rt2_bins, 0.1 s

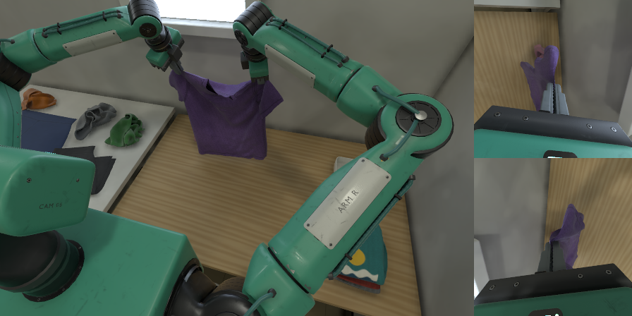R 680 -150 445, 42 0 -91, -87 -28 -41, 3. L 678 121 446, 42 1 -91, 87 -28 40, 2. Base. Camera 35 -288 871, 60 22 -77, 28 -96 -5

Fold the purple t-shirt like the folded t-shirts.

0 132 128 127 128 128 128 255 132 128 127 128 128 128 255 128 128 128
